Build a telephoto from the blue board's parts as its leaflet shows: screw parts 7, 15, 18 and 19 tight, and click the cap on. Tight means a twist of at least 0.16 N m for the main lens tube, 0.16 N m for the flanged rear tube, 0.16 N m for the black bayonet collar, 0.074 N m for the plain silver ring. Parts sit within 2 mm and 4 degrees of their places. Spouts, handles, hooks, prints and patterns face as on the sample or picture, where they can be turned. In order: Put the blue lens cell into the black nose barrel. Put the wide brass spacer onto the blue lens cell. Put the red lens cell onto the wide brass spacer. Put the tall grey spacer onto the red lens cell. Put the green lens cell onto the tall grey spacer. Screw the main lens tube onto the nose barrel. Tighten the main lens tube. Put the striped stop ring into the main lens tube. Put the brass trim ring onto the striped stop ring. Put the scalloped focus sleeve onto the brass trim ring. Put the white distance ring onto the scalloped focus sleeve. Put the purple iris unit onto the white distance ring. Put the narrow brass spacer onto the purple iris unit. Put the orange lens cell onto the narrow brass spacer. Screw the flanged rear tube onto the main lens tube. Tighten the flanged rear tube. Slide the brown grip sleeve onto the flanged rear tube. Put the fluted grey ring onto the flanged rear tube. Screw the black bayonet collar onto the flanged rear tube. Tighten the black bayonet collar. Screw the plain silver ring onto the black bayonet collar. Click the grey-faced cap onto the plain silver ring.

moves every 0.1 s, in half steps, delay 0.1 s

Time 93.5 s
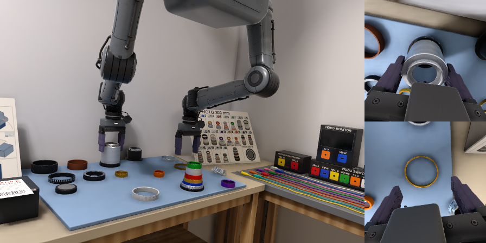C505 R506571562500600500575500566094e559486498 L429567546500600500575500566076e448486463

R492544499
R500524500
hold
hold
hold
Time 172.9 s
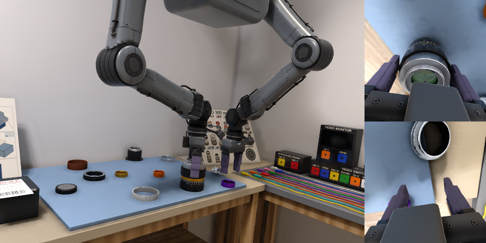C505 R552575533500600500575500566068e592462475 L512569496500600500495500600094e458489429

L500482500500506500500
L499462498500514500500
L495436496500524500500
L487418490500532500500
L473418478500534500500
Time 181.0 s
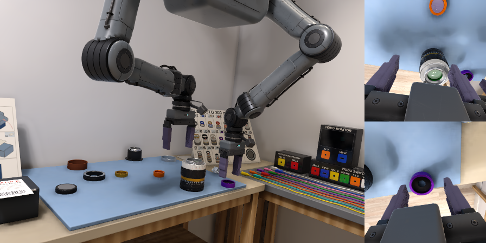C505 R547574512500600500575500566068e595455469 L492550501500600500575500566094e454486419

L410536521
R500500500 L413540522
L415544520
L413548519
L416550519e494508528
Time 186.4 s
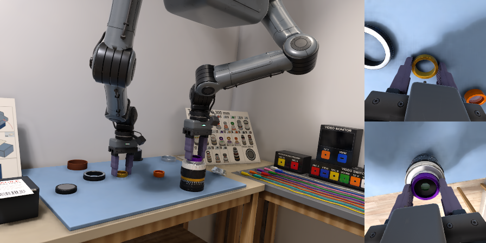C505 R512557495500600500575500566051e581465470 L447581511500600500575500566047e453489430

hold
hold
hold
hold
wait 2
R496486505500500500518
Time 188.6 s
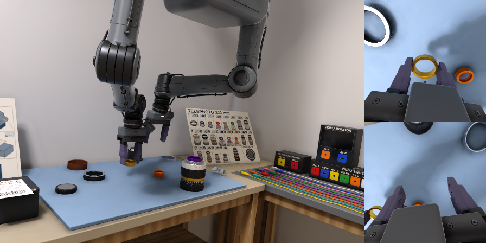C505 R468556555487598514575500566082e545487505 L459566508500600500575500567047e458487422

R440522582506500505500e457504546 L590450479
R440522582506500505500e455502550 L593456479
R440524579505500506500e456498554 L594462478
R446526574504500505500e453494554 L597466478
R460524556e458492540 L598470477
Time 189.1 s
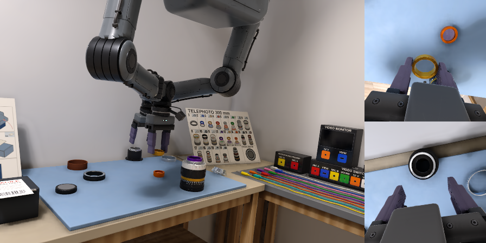C505 R452562577484597519575500566082e532487520 L485554502500600500575500567047e453486418

R473520534e474494528 L600476476
R488512514e491496515 L600482476
L596490477
L571504483
L542514493
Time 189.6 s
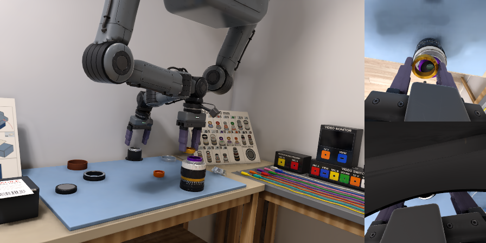C505 R449565582483597519575500566082e528486524 L510550496500600500575500567047e451488428

L518510497
L506502498
hold
hold
L500506503
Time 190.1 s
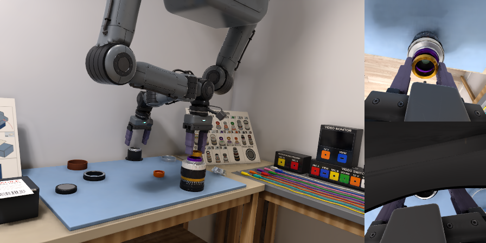C505 R448565582483597519575500566082e529486524 L512552496500600500575500567047e452488429

L500510503
L501512502
L500514500500500500513
hold
L500502500
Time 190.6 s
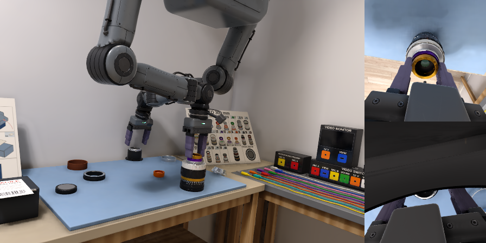C505 R448565582483597519575500566082e529486524 L512555496500600500575500566047e452488429

hold
hold
hold
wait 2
L497484502
L489468509
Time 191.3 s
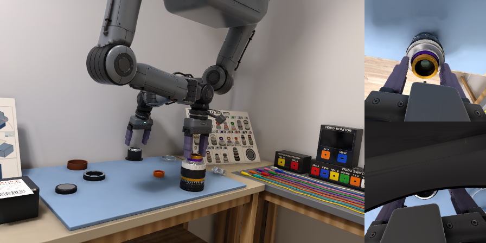C505 R448565582483597519575500566082e529486524 L512553496500600500575500567060e452488429

L468472524
L449486542
L435512553
L428538558
L428554558
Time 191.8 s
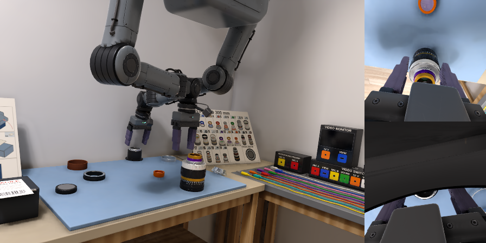C505 R448565582483597519575500566082e529486524 L498554508500600500575500566060e456489428

L432562555
L438570551
L446572544
L462560529
L479542516
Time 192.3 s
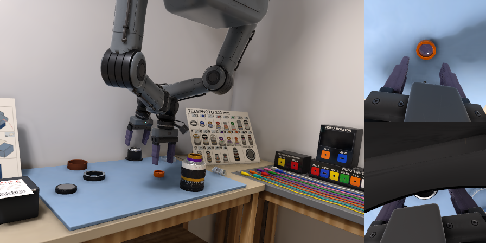C505 R448565582483597519575500566082e529486524 L482572520500600500575500566060e458490437

L492522506
hold
hold
hold
L500512500
L500524503e492500516
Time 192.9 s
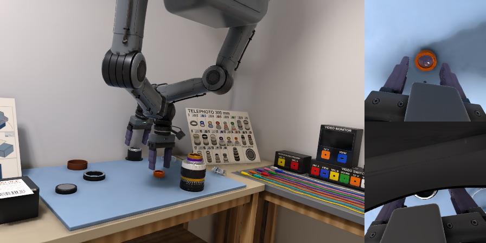C505 R448565582483597519575500566082e529486524 L481575521500600500575500566060e458490439

L500528503
L498524501
L502514499
hold
hold
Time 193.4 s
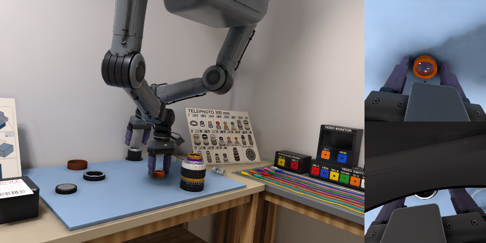C505 R448565582483597519575500566082e529486524 L481580521500600500575500567060e457489442

L500500500500500500469
hold
hold
hold
hold
hold
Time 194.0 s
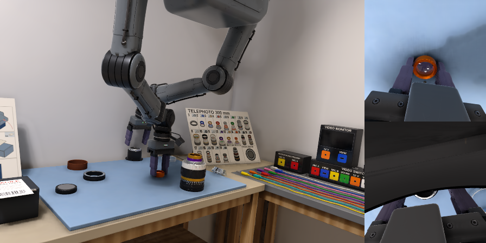C505 R448565582483597519575500566082e529486524 L481580521500600500575500567042e457489442

hold
hold
L500486500
L502466499
L509440493
L517422487
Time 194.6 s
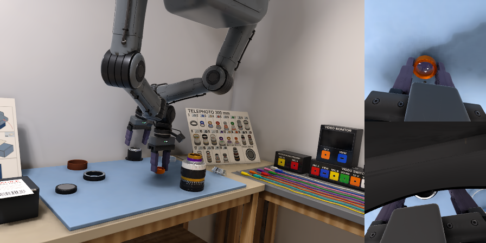C505 R448565582483597519575500566082e529486524 L482573521500600500575500566042e457489439

L528416478
L538418468
L551426458
L557436453
L564448448
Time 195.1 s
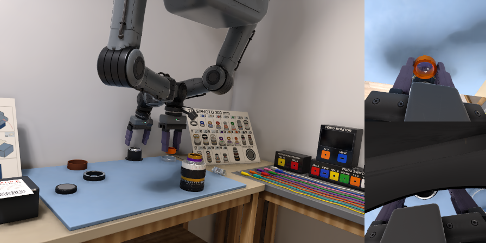C505 R448565582483597519575500566082e529486524 L494552511500600500575500567042e457489429

L568462445
L572478442
L568492445
L548508461
L524520479
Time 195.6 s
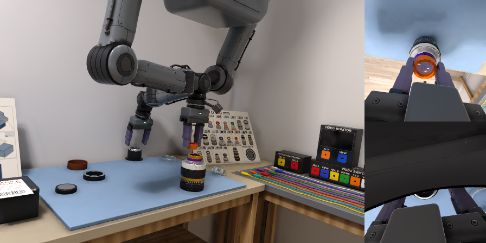C505 R448565582483597519575500566082e529486524 L511547497500600500575500566042e452488428

L509516493
hold
hold
hold
R498512497 L500504500
R498528494e498500504 L500510500
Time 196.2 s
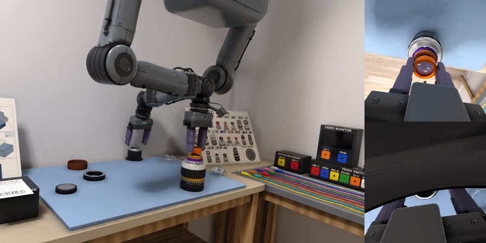C505 R448565582483597519575500566082e528486524 L512549496500600500575500567042e452488429

R498540494e500500513 L499514498
R499544498 L500514500500500500513
R500538500
R500528500
R501516502 L500502500
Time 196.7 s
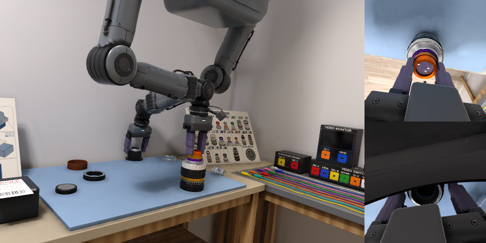C505 R448576581483597519575500566082e526485527 L512552496500600500575500567042e452488429

hold
hold
R499500498500498500470
hold
hold
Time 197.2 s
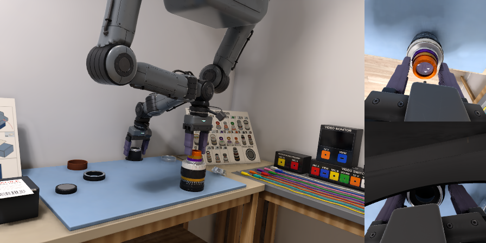C505 R448577581483597519574500567078e526485527 L512552496500600500575500567055e452488429

hold
hold
hold
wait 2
L498482501500500500534
L492466503
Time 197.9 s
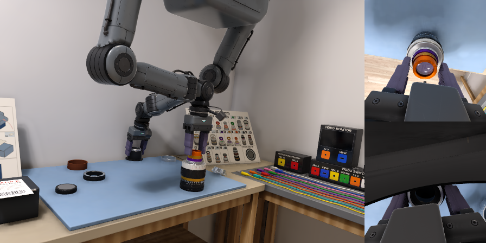C505 R448577581483597519574500567066e526485527 L512551496500600500575500567055e452488429

L466464508
R503498498 L438470515
R510492487500496500500 L415482520
R521484471500488500500 L404498523
R536472452500482500500 L401510526
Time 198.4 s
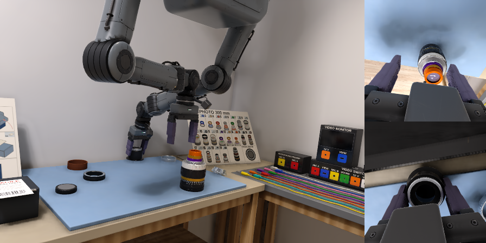C505 R450575578482597518572500570066e530487524 L494544501500600500575500567089e453487420

R551460435500476500500 L400516527
R558456425500474500500 L400518527
R558456422500474500500 L401522526
R558456422500474500500 L400524527
R558456422500474500500 L400524527
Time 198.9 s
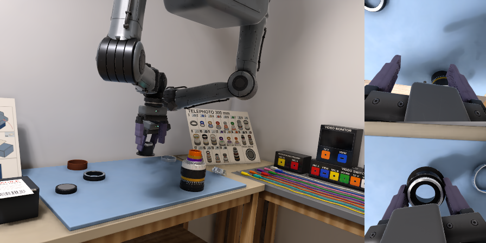C505 R465563557478597514553500585066e556489512 L466550508500600500575500567089e462487418

R557458423500474500500 L401526526
R557458423500474500500 L403530525
R558458422500474500500 L402530527
R560460421500474500500 L402530527
R560462421500474500500 L403530525
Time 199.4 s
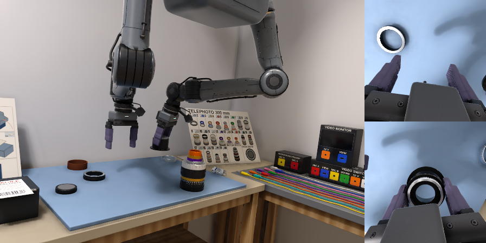C505 R482552536475597508530499595066e581484510 L439558515500600500575500566089e464489429

R560462421500474500500 L403532525
R560464421500474500500 L403534525e454502555
R559466419499474498500 L403534525e445498553
R559468416499474498500e539478561 L404534523
R562472420500474500500e524484554 L413536522
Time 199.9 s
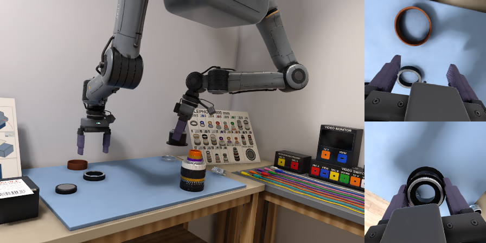C505 R499542513474597502506500600066e598477524 L413568521500600500575500566089e452489445

R562480420500474500500e518488539 L435530517
R560492424499476498500e515490519 L459522509
R543506444499480498500e515490506 L481512502
R524518469500486500500 L494504499
R509514488500492500500
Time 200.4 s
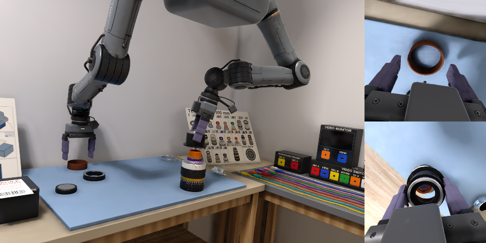C505 R512541496475597497486500599066e602474529 L403573524500600500575500566089e445487451

hold
hold
hold
R500510500
R499524498
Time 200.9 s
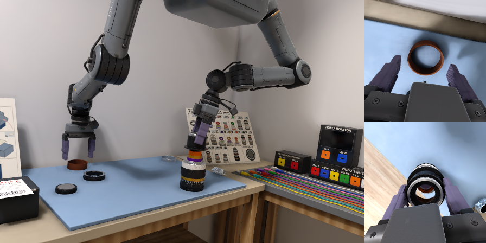C505 R512543496475597496484500599066e603473529 L403573524500600500575500567089e445487451

R499532498
R499532498
R500528500
R502522499
R500514500
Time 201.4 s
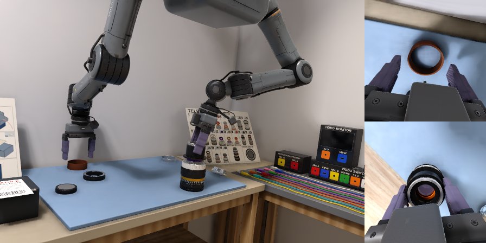C505 R512551495475597496484500599066e603473528 L403573524500600500575500567089e445487451

R500510500
R500508500
R501508502500500500512
hold
R501502502
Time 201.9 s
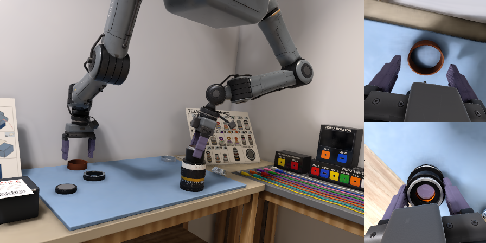C505 R511553495474597496484500599066e603473528 L403573524500600500575500567089e445487451

hold
hold
hold
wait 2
R501500502502500486500
R503500500505500471500
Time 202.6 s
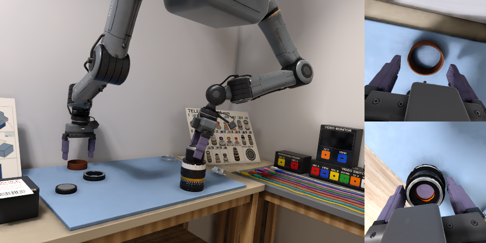C505 R512554496476597496484500599078e602474528 L403573524500600500575500567089e445487451

R499498498506500468500
R502498499506496468500
R503498500504470479500
R501500502502440493500
R507502499500418497500
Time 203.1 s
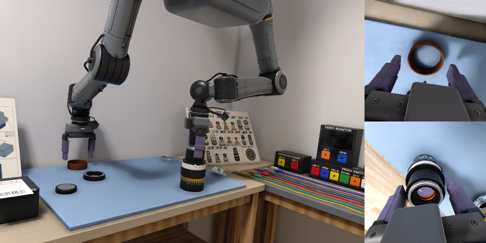C505 R512553496499600500469500595078e583483538 L402573524500600500575500567089e445487451

R500500500502404499500
R498498501500400500500
R498498501500400500500
R502500499500402500500
R499500498498402501500
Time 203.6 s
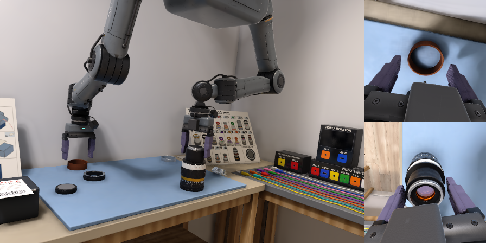C505 R513553496500600501406500533078e584481545 L403573524500600500575500567089e445487451

R499500498499400498500
R502500499500400500500
R500500500498400501500
R500500500500400500500
R500500497500400500500
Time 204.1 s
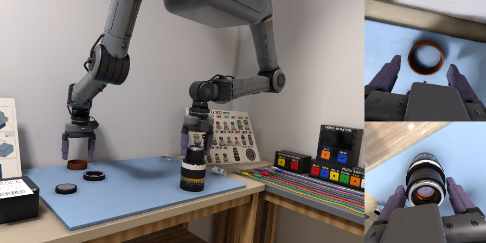C505 R513553496500600500419500442078e585480546 L403573524500600500575500567089e445487451

R500500500500400500500
R500500500499402498500
R500500500499402498500
R502500499500400500500e499502498
R500500500500404500500
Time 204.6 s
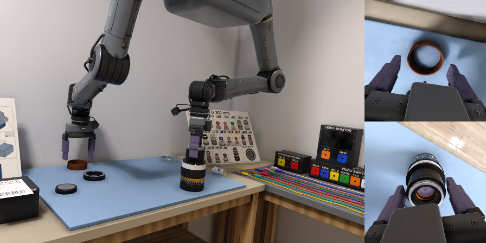C505 R512553496500600500501500400078e584480546 L403573524500600500575500567089e445487451

R500500500500428500500
R499500498500454500500
R500500500500478500500
hold
hold
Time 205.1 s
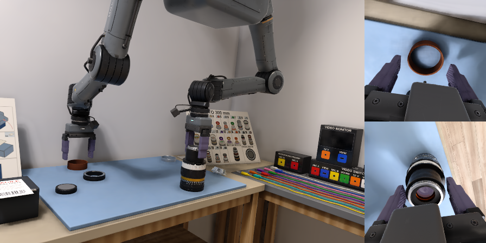C505 R512553495500600500548500412078e583481546 L403573524500600500575500567089e445487451

R500500500500500500474
hold
hold
hold
hold
hold
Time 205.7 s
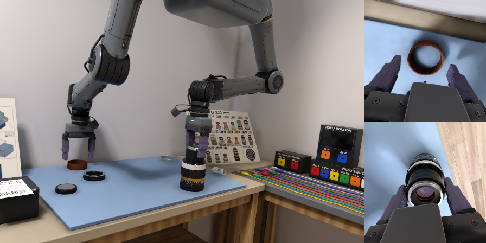C505 R512553496500600500548500412066e583481546 L403573524500600500575500567089e445487451

hold
hold
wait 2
R500502500500532500500
R500504500500566500500
R500504500500588500500
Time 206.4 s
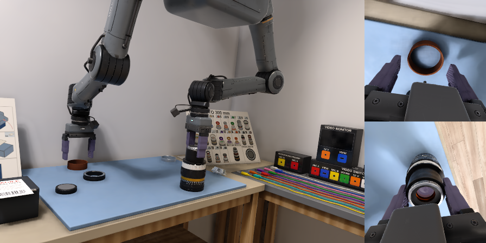C505 R512553496500600500533500406066e584481546 L403573524500600500575500567089e445487451

R500504500500600500500
R500504500500606500500
R500504500500606500500
R500504500500606500500
R500504500500608500500
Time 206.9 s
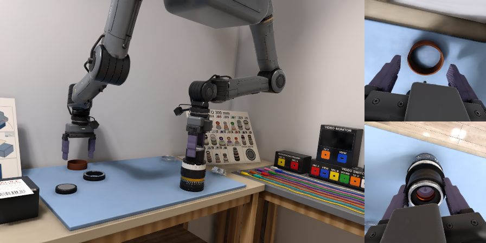C505 R512553495500600500443500418066e585480546 L403573524500600500575500567089e445487451

R501504502500608500500
R501504502500606500500
R501504502500606500500
R501504502500606500500e499506476
R501504502500606500500
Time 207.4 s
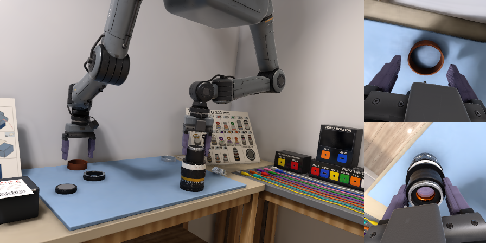C505 R512553495500600500400500504066e584481544 L403573524500600500575500567089e445487451

R501504502500606500500
R501504502500606500500
R501504502500606500500
R501504502500606500500
R501504502500606500500
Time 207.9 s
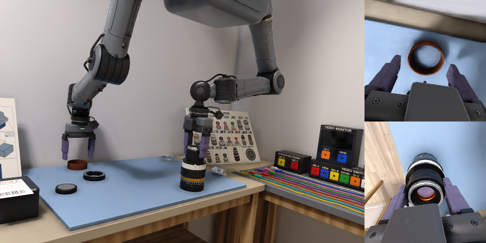C505 R512553495500600500449500586066e582483538 L403573524500600500575500567089e445487451

R501504502500606500500
R503504500500606500500e506502472
R503504500500606500500e508500491
R503504500500608500500e507500489
R503504500500606500500e506500488
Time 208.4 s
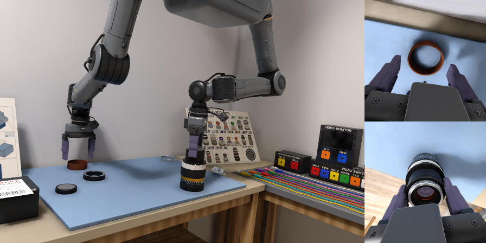C505 R512553496500600500545500589066e581484533 L403573524500600500575500567089e445487451

R503504500500606500500e507498489
R503504500500606500500e507496492
R503504500500606500500e507496492
R503504500500608500500e505496494
R503504500500608500500e504498495
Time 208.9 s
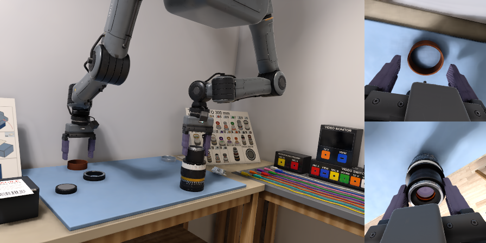C505 R512553496500600500600500510066e582484533 L403573524500600500575500567089e445487451

R503504500500606500500e504498495
R502504499500606500500e503498498
R502504499500606500500e505496496
R500504500500600500500e505498494
R500504500500578500500
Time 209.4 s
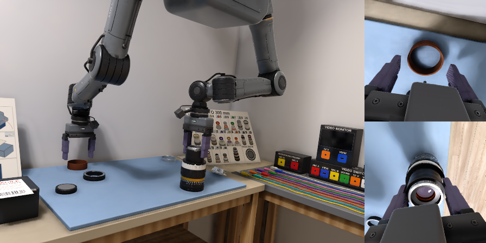C505 R512553496500600500562500422066e582484533 L403573524500600500575500567089e445487451

R500502500500550500510e502498493
R500502500500526500500
R501500502
hold
hold
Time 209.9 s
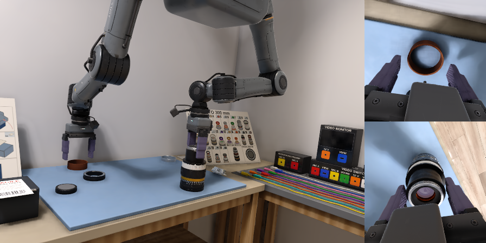C505 R513553496500600500534500406076e582484532 L403573524500600500575500567089e445487451

hold
hold
hold
R499500498500468500500
R499500498500434500500
R500500503500414500500
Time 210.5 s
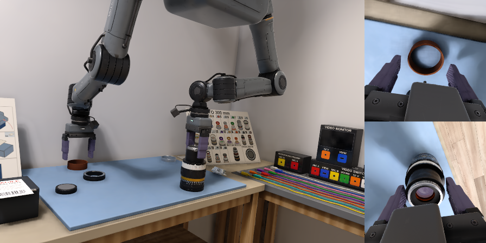C505 R512553496500600500556500417076e582484535 L403573524500600500575500567089e445487451

R500500500500402500500
R502500499500398500500
R502498499500398500500
R500498500500398500500
R500500500500396500500
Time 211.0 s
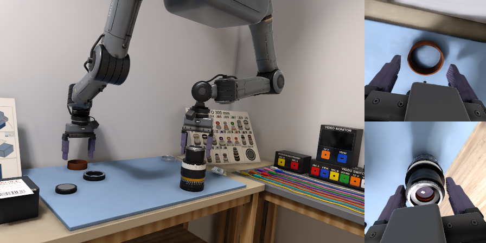C505 R513553496500600501600500499076e583481543 L403573524500600500575500567089e445487451

R500500500499396498500
R499500498499398498500
R499500498498398501500
R500500500498398501500
R500500500500398500500
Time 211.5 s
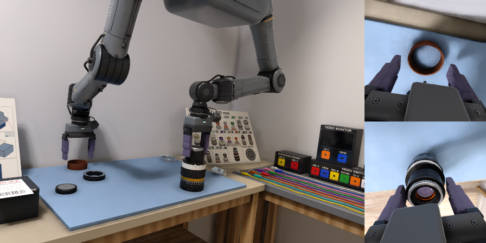C505 R513553496500600500556500583076e585480546 L403573524500600500575500567089e445487451

R499500498500396500500
R500500500500396500500
R503500500500398500500
R500500500500398500500
R498500501500398500500
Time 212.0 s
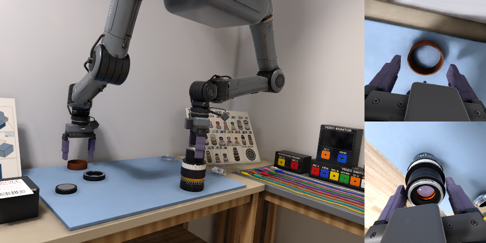C505 R513553496499600500461500592076e585480547 L403573524500600500575500567089e445487451

R499500498500396500500
R502500499502396499500
R500500500502398499500
R500500500499398498500
R502500499499398498500e474510495
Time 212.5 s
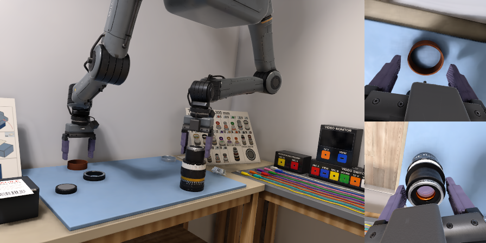C505 R512553496500600500402500518076e581482546 L403573524500600500575500567089e445487451

R500502497500398500500
R497502502500396500500
R500500500500396500500e472510496
R502500499500398500500e485508497
R500500500500398500500e496504495
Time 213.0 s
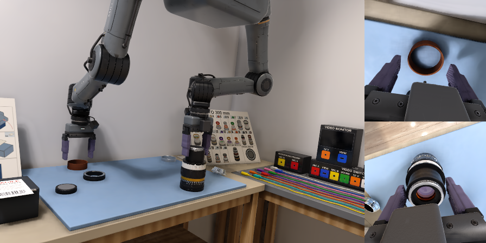C505 R512553496499600500431499427076e572484548 L403573524500600500575500567089e445487451

R503502500502398499500e502500496
R502502499500396500500e503498498
R500500500500396500500e503500498
R500498500500402500500e502500499
R500500500500424500500e497500500
